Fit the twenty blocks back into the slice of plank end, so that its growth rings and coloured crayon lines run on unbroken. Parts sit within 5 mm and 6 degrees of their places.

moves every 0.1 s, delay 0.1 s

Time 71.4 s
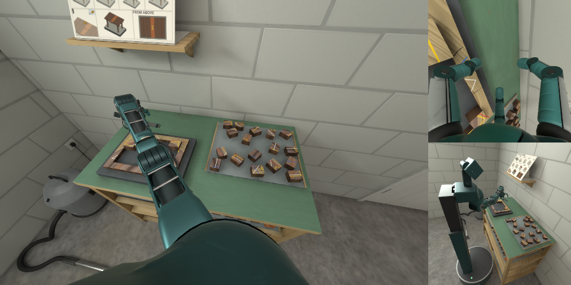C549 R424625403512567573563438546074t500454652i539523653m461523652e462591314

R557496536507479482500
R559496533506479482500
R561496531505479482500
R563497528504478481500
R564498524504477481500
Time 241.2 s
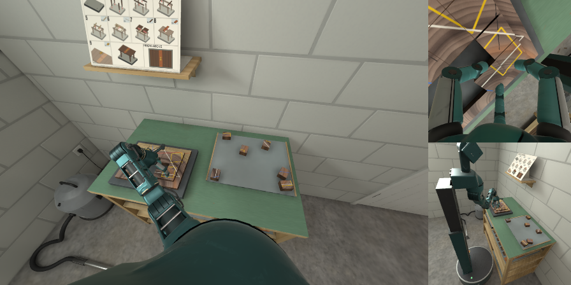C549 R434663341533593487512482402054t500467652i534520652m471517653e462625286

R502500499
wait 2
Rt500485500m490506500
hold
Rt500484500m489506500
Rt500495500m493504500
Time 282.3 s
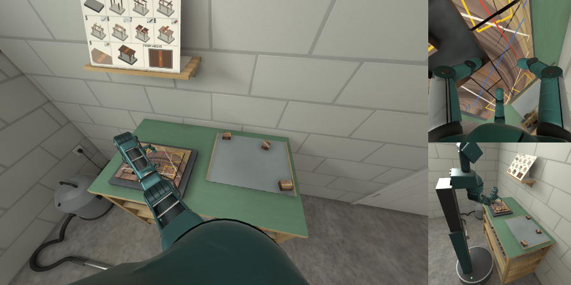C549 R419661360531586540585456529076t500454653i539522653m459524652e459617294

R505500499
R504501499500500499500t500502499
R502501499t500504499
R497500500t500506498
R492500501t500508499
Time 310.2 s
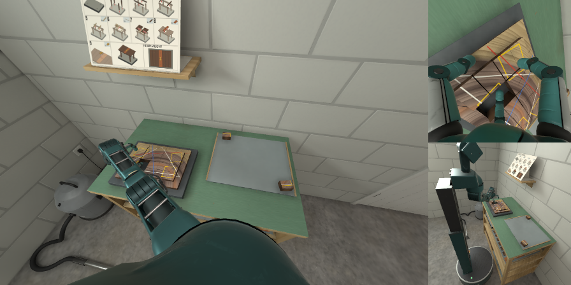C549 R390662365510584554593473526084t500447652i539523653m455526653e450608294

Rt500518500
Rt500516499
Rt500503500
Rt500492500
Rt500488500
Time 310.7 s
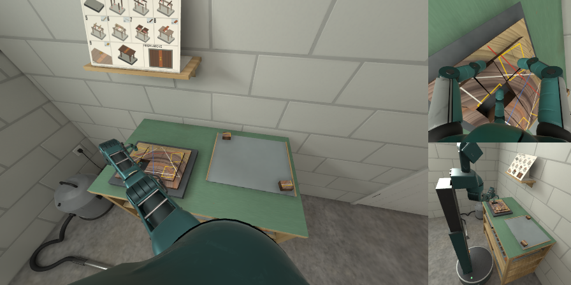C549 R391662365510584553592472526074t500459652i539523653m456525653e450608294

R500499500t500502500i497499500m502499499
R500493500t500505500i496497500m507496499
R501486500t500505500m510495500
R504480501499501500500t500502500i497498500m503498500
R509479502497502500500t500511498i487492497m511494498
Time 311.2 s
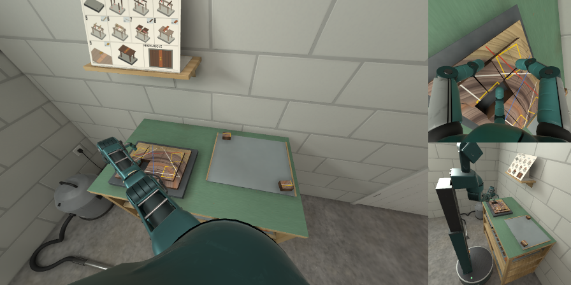C549 R392656365511584553593472525065t500460652i535520653m464521653e450608294

R520485506495505500500t500502500i498499500m503499500
R532495509492508500500t500507499i491495498m511494498
R547502512489512500500t500496501i505503501m498501501
R558503514486514500500
R565503513486515500500
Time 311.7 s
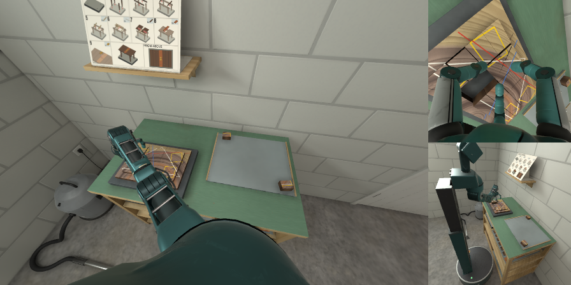C549 R413655370518592534596476513058t500462652i532519652m468519652e458610300

R567502511486515500500t500498500
R568501509487515500500
R568501508488515500500
R568501506490515500500
R569500505491515501500
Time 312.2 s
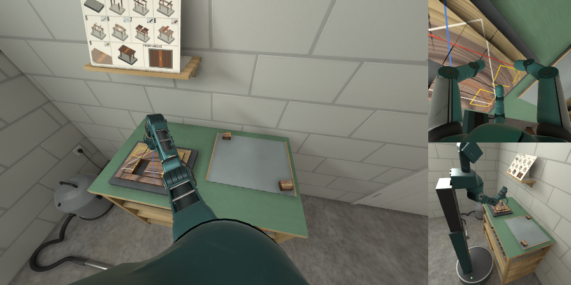C549 R444655373522597512597478494061t500461652i534519652m466519653e475614307

R569500503492515501500
R569500501493514501500
R569500498493514501500
R569500497494514501500
R568500496496514501500
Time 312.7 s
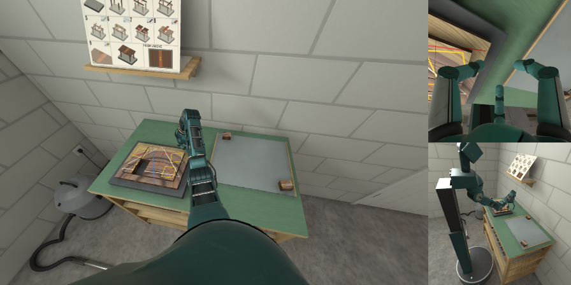C549 R483656372520598493593479470061t500461652i534519652m466519653e494618310

R568500494497514501500
R568499492498514501500
R568499490499513500500
R568500488500513500500
R568500487501513500500
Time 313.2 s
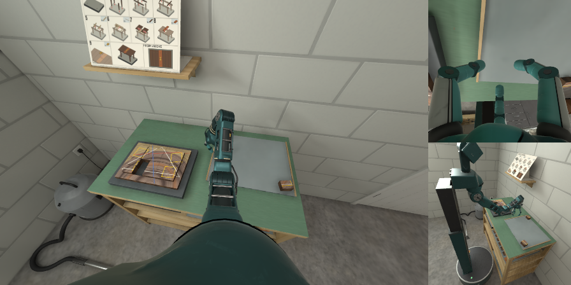C549 R514655368516598487585480451061t500461652i534519652m466519653e512622307

R567500485502513500500
R566500483503512499500
R566499480504512499500
R565500478504512498500
R564500475504511498500
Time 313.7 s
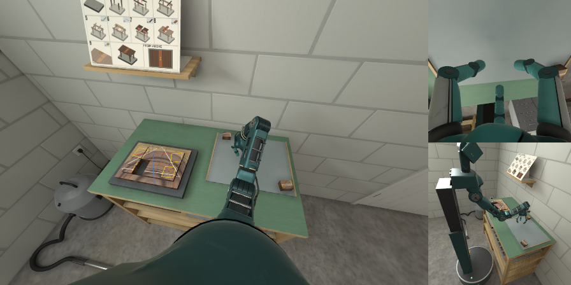C549 R548655358513599490572483433061t500461652i534519652m466519653e529625299

R562501473505510497500
R561501470505510496500
R560503468505510495500
R559503466505509495500
R555505465505508494500
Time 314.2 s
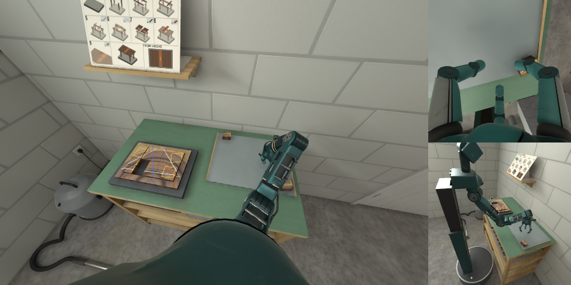C549 R582657341519598497557486419061t500461652i534519652m466519653e541628287

R548505467505507494500
R539506471504506495500
R526509479502504496500
R516512487501503497500
R507513494
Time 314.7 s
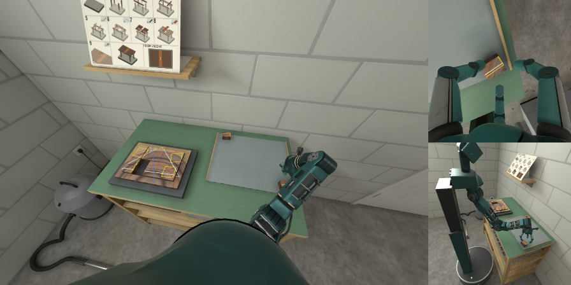C549 R598661330525597500549487414061t500461652i534519652m466519653e545631278

R503511498
R500506500
hold
hold
R500500500
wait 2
R499507500
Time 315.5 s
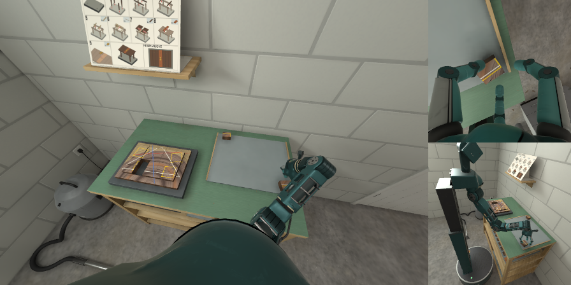C549 R598663330526597500549487414061t500461652i534519652m466519653e545632277

R499513500501500499500
R499516500
R499514500
R499510500
R500506500
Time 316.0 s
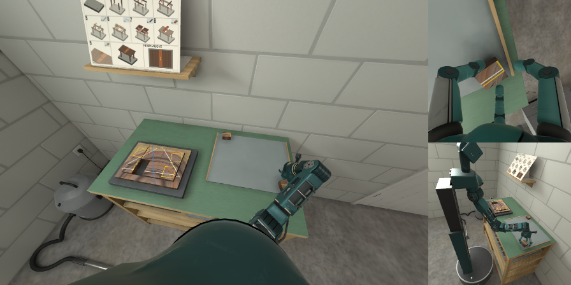C549 R598670330526596501549487414061t500461652i534519652m466519653e543634275

hold
hold
hold
Rt500508500m507496500
hold
Rt500506500
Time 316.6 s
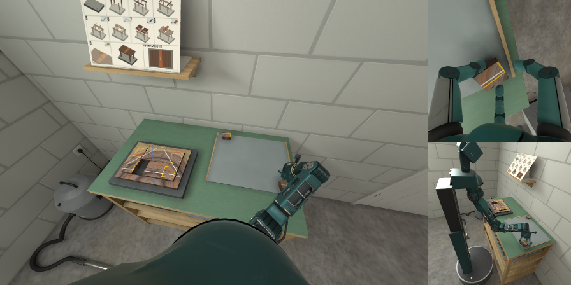C549 R598670330526596501549487414054t500467653i534519652m471517653e543634275

Rt500504500m504498500
Rt500505500m506497499
Rt500507499m508496498
Rt500508498m509495497
Rt500508497m511494496
Rt500509497m512493496
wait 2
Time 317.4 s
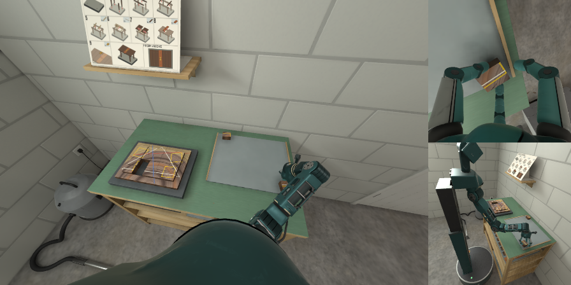C549 R598670330526596501549487414052t500469653i534519652m471516653e543634275

R500492500
R500484500
R500475501500499500500
R499472503500498499500
R495474511501492497500
R490479520501486495500
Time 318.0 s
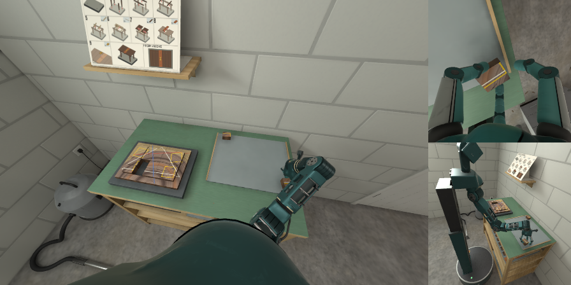C549 R597659332528596503553487416052t500469653i534519652m471517653e545631278

R484481533502477491500
R478481544503470487500
R471482552504463484500
R465483554504460482500
R460486554505458481500
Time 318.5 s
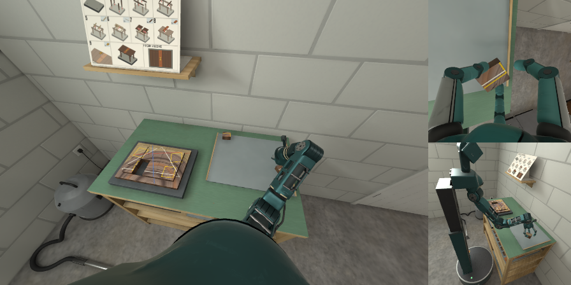C549 R587651351541588523582476448052t500469653i534519652m471516653e540629287

R457489552505458481500
R453492549505458481500
R449494547505458480500
R446498543504457479500
R443500538503457479500
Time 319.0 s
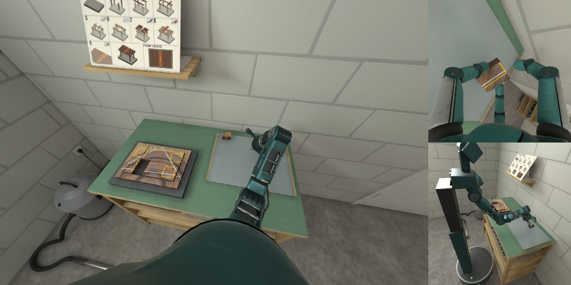C549 R561646380535569564581444516052t500469653i534519652m471516653e529628295

R440500533503456479500
R438501529503455479500
R436503523502454479500
R434504518501454479500
R432504512501454479500
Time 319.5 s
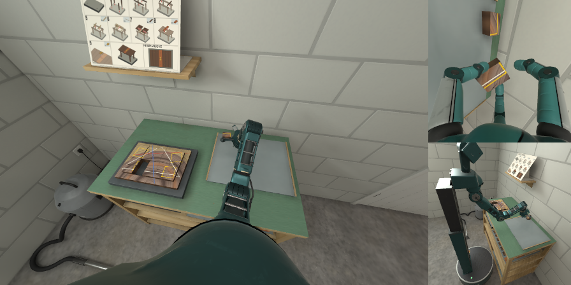C549 R532646394503559581531423555052t500469653i534519652m471516653e518627300

R432503508501453479500
R432503502500453480500
R432502497499453480500
R432502491499452481500
R433501488499452481500
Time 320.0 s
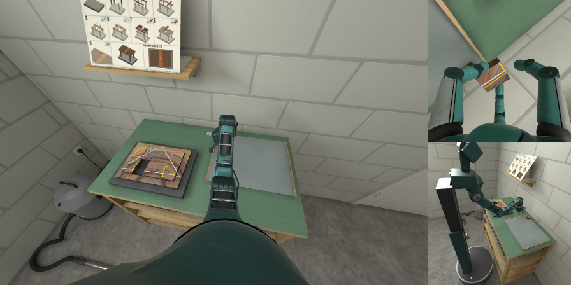C549 R496648395462565566455425549052t500469653i534519652m471516653e505623306

R434500484499452481500
R435499481500452481500
R437499477500451482500
R439499475500451482500
R442498473501452482500
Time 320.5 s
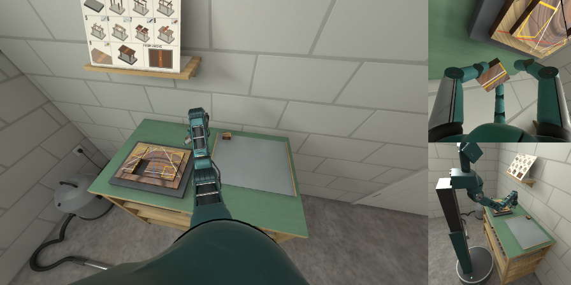C549 R462649385447582523415448489052t500469653i534519652m471516653e488617310

R443498472502452482500
R445499470502452483500
R446499468502451483500
R449501467502451482500
R450501467503452482500
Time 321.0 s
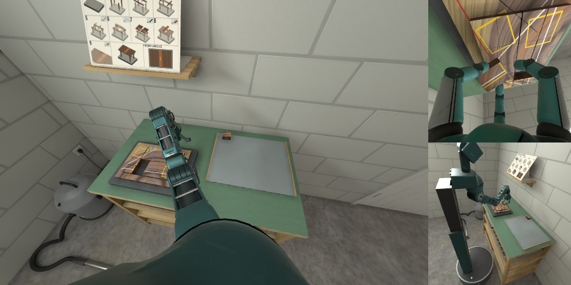C549 R434649369472595488443474422052t500469653i534519652m471516653e468611306

R452502466504452482500
R453502466504453482500
R458502468504457483500
R464502472503463486500
R475505480503473490500
